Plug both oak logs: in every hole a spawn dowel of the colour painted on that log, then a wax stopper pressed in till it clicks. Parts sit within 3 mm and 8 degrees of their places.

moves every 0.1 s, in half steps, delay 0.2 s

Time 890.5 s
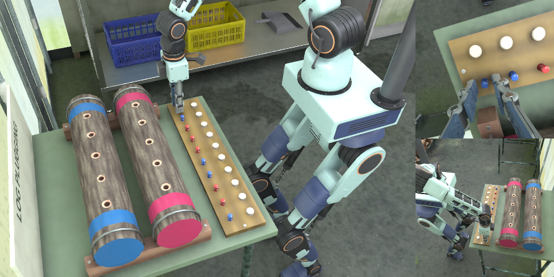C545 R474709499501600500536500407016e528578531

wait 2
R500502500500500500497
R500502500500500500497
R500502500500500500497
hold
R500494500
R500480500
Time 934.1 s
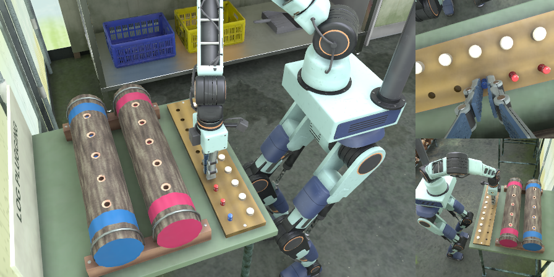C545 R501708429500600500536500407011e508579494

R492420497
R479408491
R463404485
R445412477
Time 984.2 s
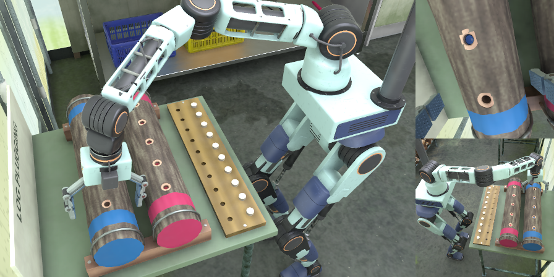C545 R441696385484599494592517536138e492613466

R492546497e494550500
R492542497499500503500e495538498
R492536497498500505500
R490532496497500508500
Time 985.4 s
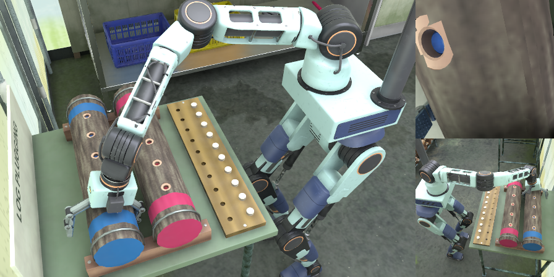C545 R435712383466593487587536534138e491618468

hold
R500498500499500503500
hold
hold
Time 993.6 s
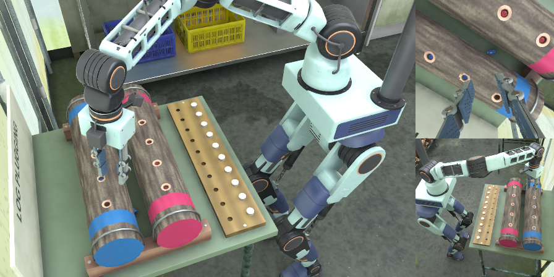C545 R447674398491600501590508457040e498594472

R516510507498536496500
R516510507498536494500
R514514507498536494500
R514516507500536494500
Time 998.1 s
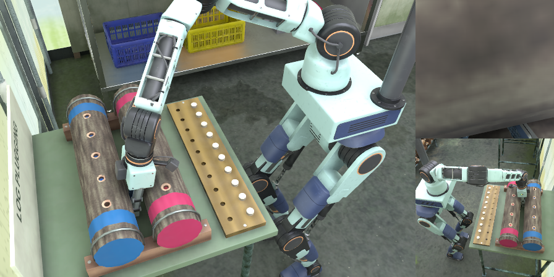C545 R452715402481598493536500407016e494602478

R500500500500500500497
hold
R500500500500500500497
hold
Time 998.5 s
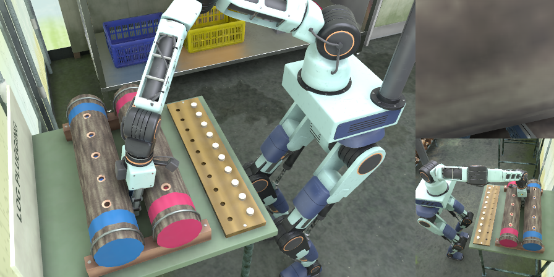C545 R452715402481598493536500407011e494602478

hold
R503494501501500497500
R503488503502500495500
R506480504505500487500
R508474503508500482500
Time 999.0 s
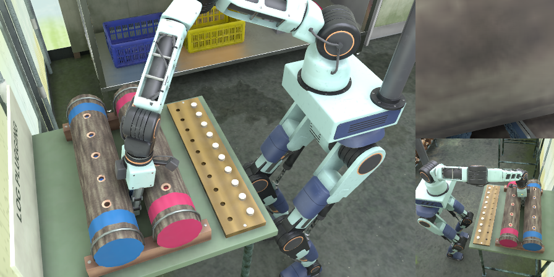C545 R452713402483598494536500407011e494602478

R510472502508500477500
R510474502509500475500
R505480502510500476500
R504486500508500482500
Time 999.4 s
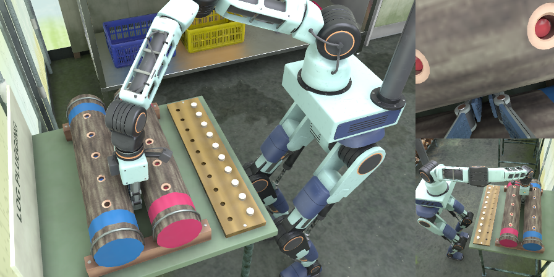C545 R454707403500600500536500407011e494605475

hold
R501498502501500497500
hold
hold
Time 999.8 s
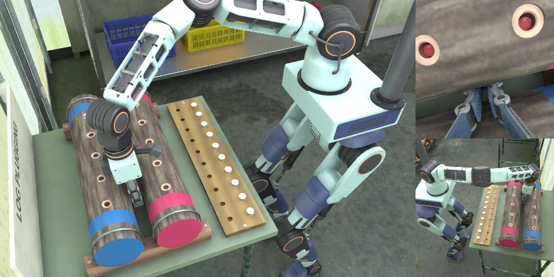C545 R455705403508600503536500407011e493608472

R499494498500500504500
R497488499497500508500
R496484500497500508500
R496482500497500508500
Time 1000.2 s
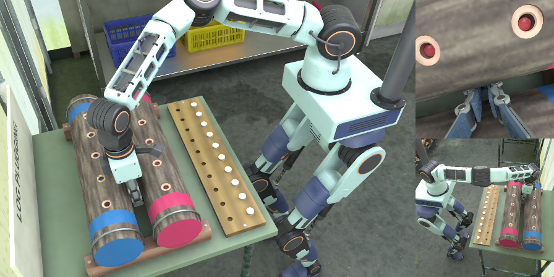C545 R454704403505600502536500407011e493606473

R497482497497500508500
R497482499498500505500
R500482500
R500484500
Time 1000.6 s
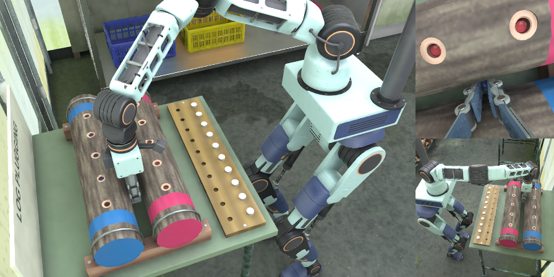C545 R453700403500600500536500407011e495602475

R500482500
R500482500
R500484500
R500484500
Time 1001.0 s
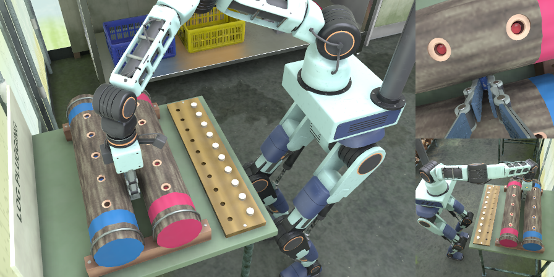C545 R454696403500600500536500407011e495600476

R500478500
R500472500
R500468500
R503462501
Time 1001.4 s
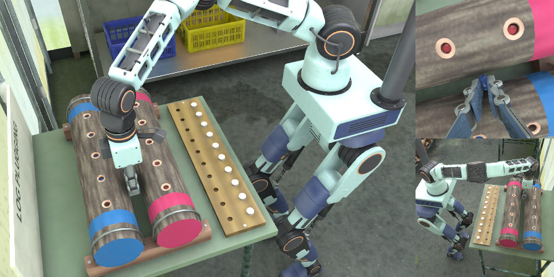C545 R454692403500600500536500407011e496598476

R504462505
R506466508
R505478507
hold
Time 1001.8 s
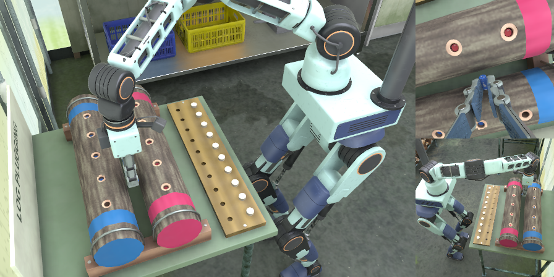C545 R454684404500600500536500407011e498594478

hold
hold
R502488504501506502500
R503472512501512502500
R509456531501522502500
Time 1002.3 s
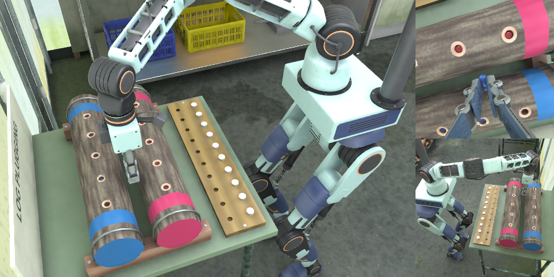C545 R455683404500600500535500406011e498592478

R517450551501530502500
R524454568501534502500
R528464577501534502500
R531474580503536501500
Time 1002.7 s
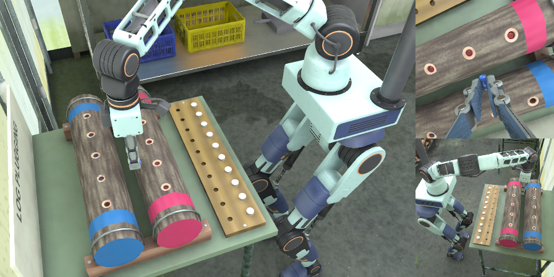C545 R457673412498600501518501402011e505582487

R533482584503536503500
R533490586503536503500
R533496586501536502500
R531502587501536502500
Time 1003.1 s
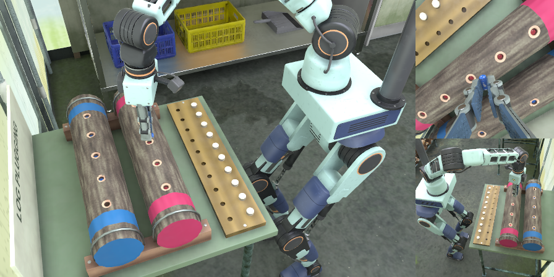C545 R464668430495600503490502400011e516570499

R531508585503536501500
R533514584503536501500
R530520583503536503500
R530526583502536504500
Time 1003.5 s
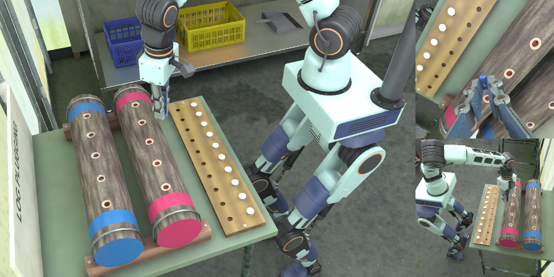C545 R471669449494600505463503407011e529562508

R528532579501534502500
R526542578503536501500
R524550574503536503500
R520558565502536504500
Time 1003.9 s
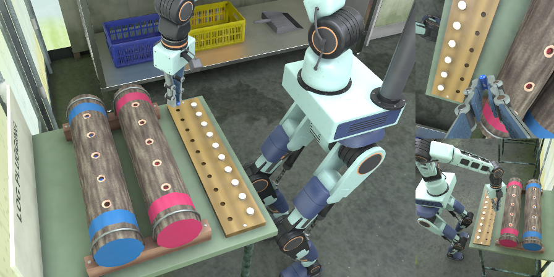C545 R477675467494600507439502421011e538558512

R517566558502536504500
R514576548502536504500
R509580537502534504500
R506576526503532503500e451540518
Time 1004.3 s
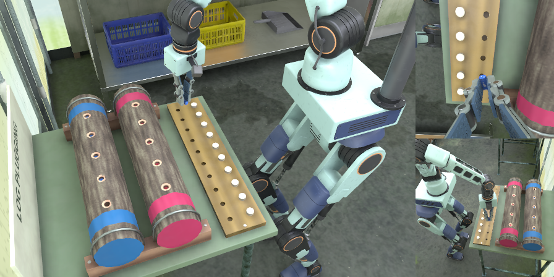C545 R482689481494599510420501441011e536560513

R504568514503528501500e452550531
R502550506501520502500e465542525
R501530502501512502500e478526515
R500514500501506502500e490512506
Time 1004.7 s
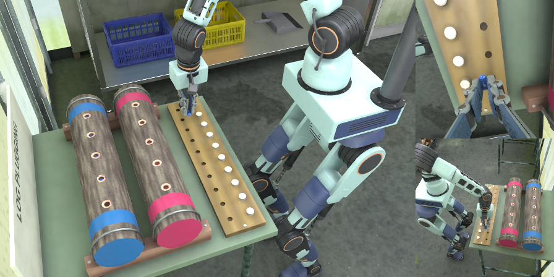C545 R483705486496599513408501460011e526569518

hold
hold
hold
hold
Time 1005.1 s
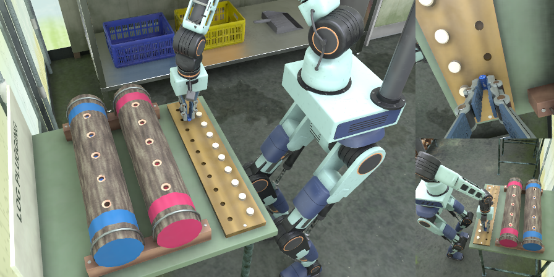C545 R483708486495599513407500464011e525571519

R500506500505500502500
R501512497508500503500e484510492
R501514497508500503500e484516502
R500510500505500502500e487516505
R500506500e493514509
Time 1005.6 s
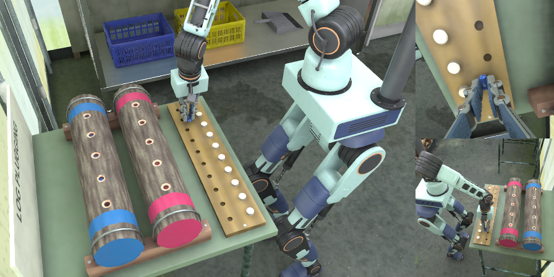C545 R483709486493598517407500464011e522573518

R500504500500500500508e496512512
Re498508510
hold
hold
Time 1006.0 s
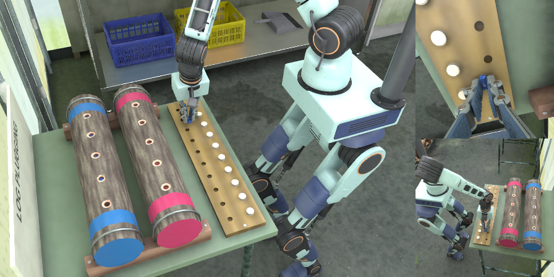C545 R483711486493598519407500464015e522575520

hold
R502502495
R506502489
R507502484500500500500
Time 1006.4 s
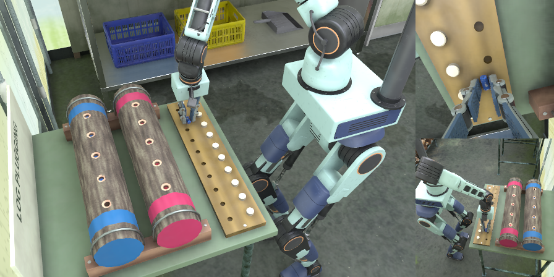C545 R483710485493598518407500464019e521575519

R505502485
R502502490
hold
hold
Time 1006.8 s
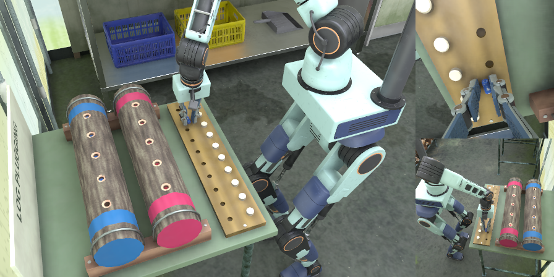C545 R484710483493598519407500464019e520575518

hold
R499502503492500497500
R496502506487500495489
R495502509490500498500
hold
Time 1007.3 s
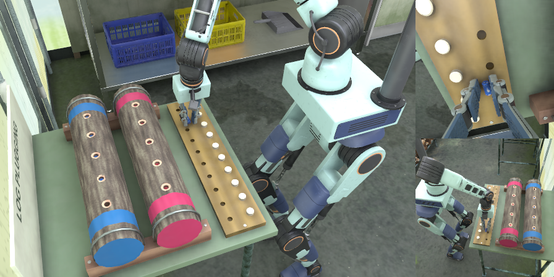C545 R484710483494599516407500464019e522576521

hold
hold
hold
R501498502487500495500
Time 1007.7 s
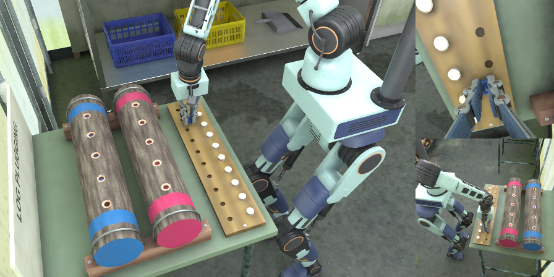C545 R484711484495599513407500464011e523576523

R500494504476500488500
R498492510469500487500
R497490508467500488500
R496490506468500490500
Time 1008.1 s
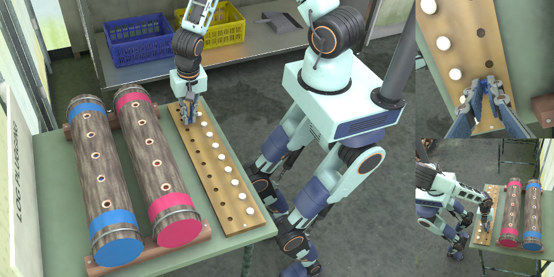C545 R484710484500600501407501464011e528580533

R496490506467500488500
R499490507467500488500
R499490507467500488500
R498490505467500488500
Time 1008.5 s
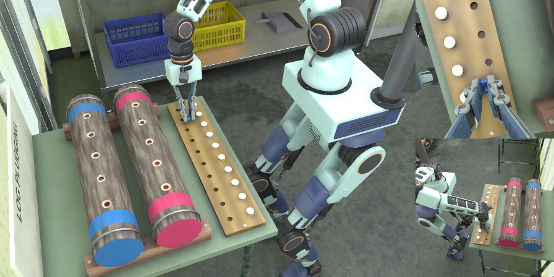C545 R483707486509597476407500464011e536592549

R498490505469500487500
R498490505467500488500e514558529
R500490504467500488500e508546518
R499496503469500487500e496546510
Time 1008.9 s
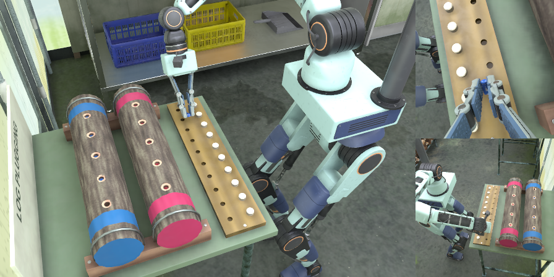C545 R482705487518587453407500464011e540606557

R500504500469500487500e490546506
R501510497467500488500e486548504
R501512497467500488500e482546499
R501512497469500487500e479548496
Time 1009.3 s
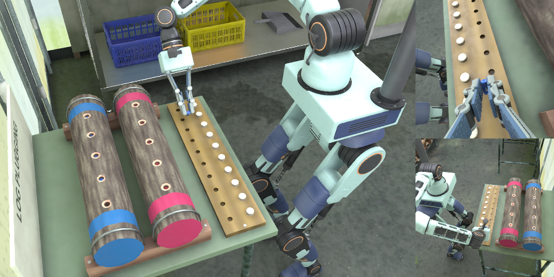C545 R482704488526570433407500464011e539617559

R501512497469500487500e477546492
R501512497469500487500e462534481
R501512497469500487500e448520469
R501512497469498489500e439510458
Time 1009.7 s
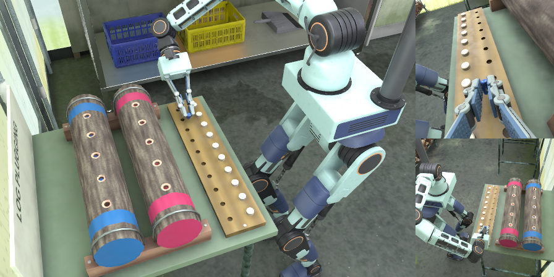C545 R482707487531549418407500464011e533626557

R499510498475500491500e435508453
R497504499485500495500e458502467
hold
hold
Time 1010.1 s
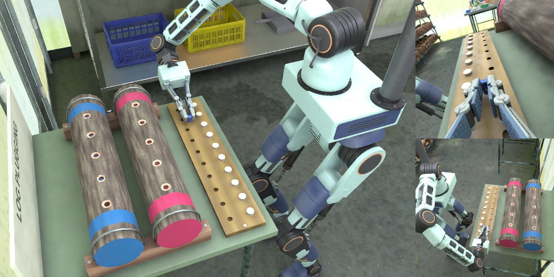C545 R482709487535528410407500464011e521628549

hold
R500502500
R500506500
R500506500e496498495
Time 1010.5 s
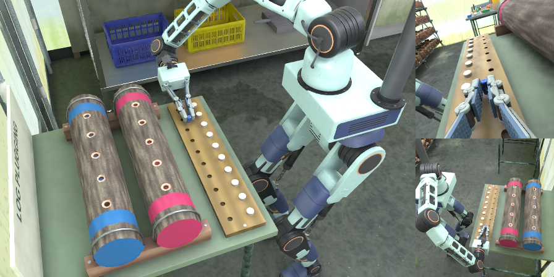C545 R482709487535527410407500464011e521628548

R500504500e493498494
R500504500e497500497
R500504500e499500498
Re497500497
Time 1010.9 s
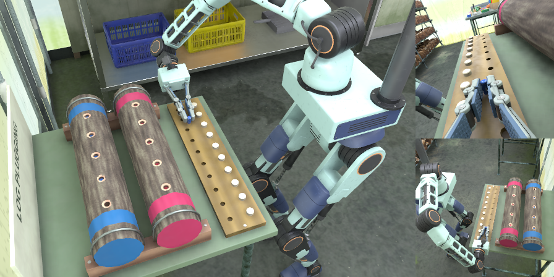C545 R482710487535527410407500464011e520628548

hold
hold
hold
R500502500500500500510
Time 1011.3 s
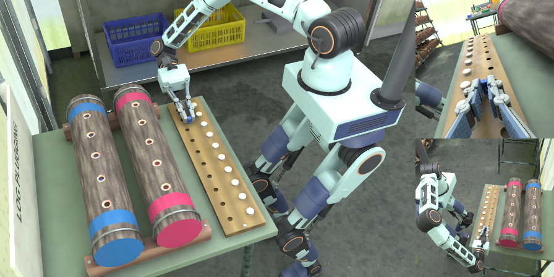C545 R482710487535527410407500464011e520628547

R500502500500500500505
hold
hold
R500498500500500500509
hold
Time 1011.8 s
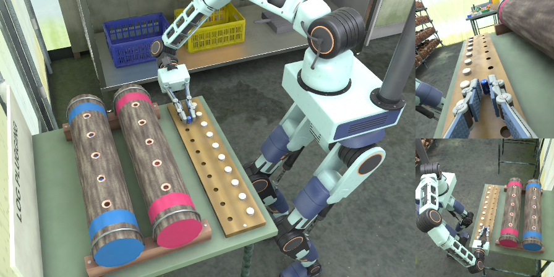C545 R482711487535527410407500464016e520628547

hold
hold
R500496500
R500488500
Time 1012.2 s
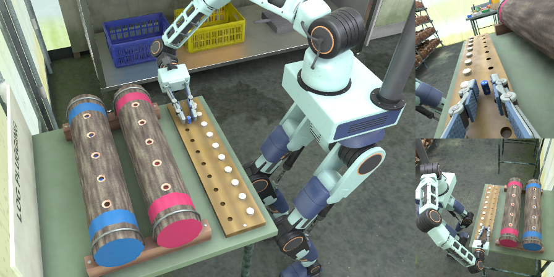C545 R482710487535527410407500464025e520628547

R500474500500500500509e509482507
R499462498e512474508
R500464500502494506500
R497474499506484515500
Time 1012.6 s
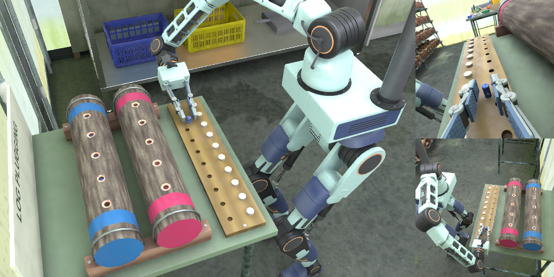C545 R482706487535527410407500464027e521625548

R498484496511478521500
R498488496512476523500e497474493
R497488499511474526500e500478496
R497490499510474524500
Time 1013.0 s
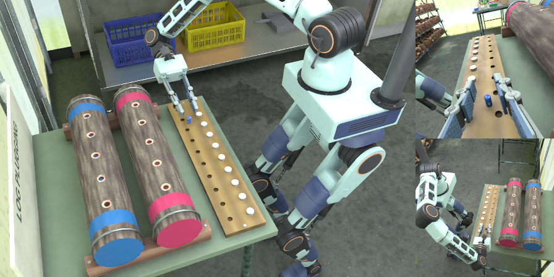C545 R482701486541537417412491453034e520617546

R498490496512476523500
R498492496512476523500
R499492498510474524500
R499494498510474524500
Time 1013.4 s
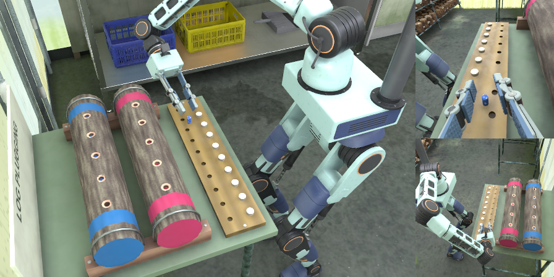C545 R482699486548552429426481436034e519610543

R498494496510476524500
R499496498512476523500
R502496499512476523500e508468492
R501496497510476524500
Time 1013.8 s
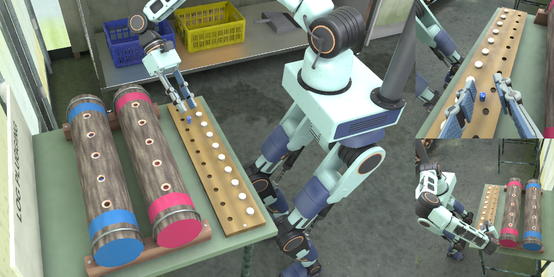C545 R481698485549566443444474421034e519601540

R501498497511476526500e512466493
R501500497512476523500
R501500497512476523500
R501502497510476524500
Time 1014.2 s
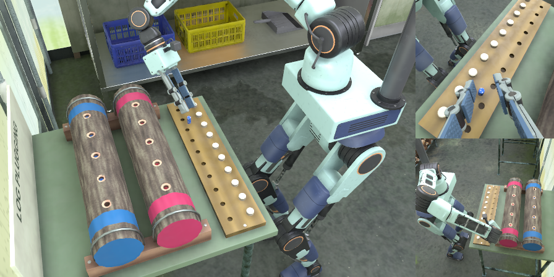C545 R482697485545579458465473411034e521594538

R501502497510474524500
R502504499512476523500
R503504497512476523500
R503504497510476524500
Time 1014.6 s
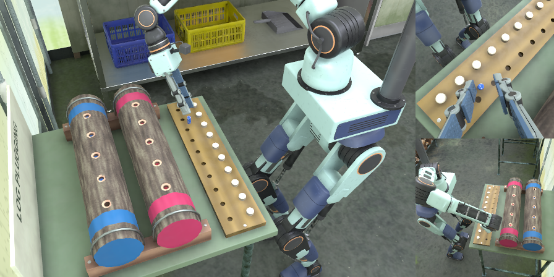C545 R482698484536589473487476404034e524586534

R504506498510476524500
R504508498513476525500
R504508498513474525500
R504510498512474523500
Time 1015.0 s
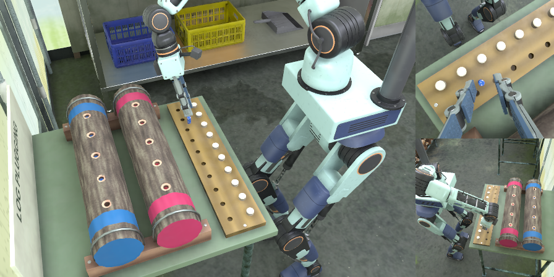C545 R483699484523596486509484402034e528578530

R504512498510476524500
R504512498510476524500
R504508498508482518500
R501502497504492509500
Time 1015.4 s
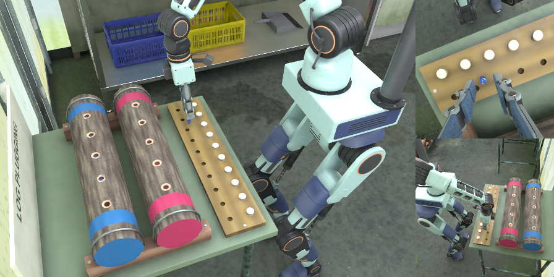C545 R484702484506600497530496405034e530570524

R500500500501498502500
hold
hold
R499510503
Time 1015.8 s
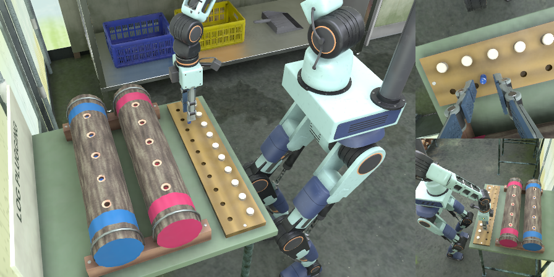C545 R484702483500600500536500407034e531568523

R498520505
R497520503
R498516501500500500474
R500512500
